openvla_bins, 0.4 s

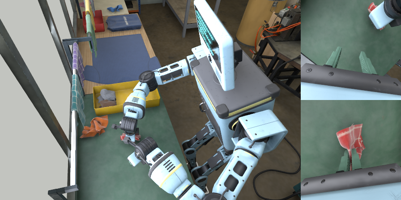R -109 215 1163, -3 46 89, -5 -89 46, 7. L -68 280 967, -26 44 86, 72 -50 47, 51. Base. Camera 1086, 2 -66 -75

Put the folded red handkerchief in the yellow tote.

128 125 126 131 126 127 12 128 128 128 128 128 128 117 128 128 128
